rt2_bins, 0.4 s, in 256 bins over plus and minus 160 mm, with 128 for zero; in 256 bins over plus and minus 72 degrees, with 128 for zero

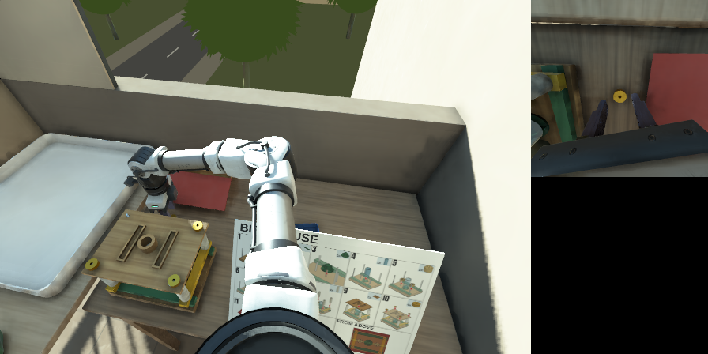R 688 361 46, 0 0 -100, 99 15 0, 42. Base. Camera 250 7 712, 68 6 -73, 9 -100 0

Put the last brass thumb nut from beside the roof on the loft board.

0 129 127 104 128 128 128 157 128 128 128
